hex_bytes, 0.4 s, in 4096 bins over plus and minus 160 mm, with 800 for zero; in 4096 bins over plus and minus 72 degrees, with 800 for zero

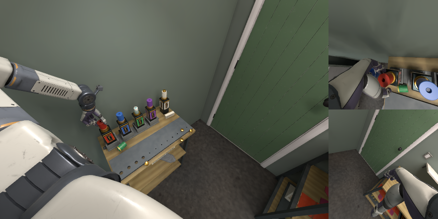R 586 373 -4, 0 100 0, 53 0 85, 96, tips 15 -12 123, 21 106 124, 4 106 125, -13 107 122, -28 104 102. L -372 531 436, 37 93 -8, 90 -38 -21, 48, tips 15 -15 125, 23 -78 126, 7 -78 126, -10 -40 66, -21 -39 60. Base. Head 32 44. Camera 765, 0 69 72, 100 0 0

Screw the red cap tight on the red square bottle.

8008008008008008000008008008008008008008008008008008008008008008007EE80F80A8049D837F80D800800800800800800800800800800800800800800800800800800800800
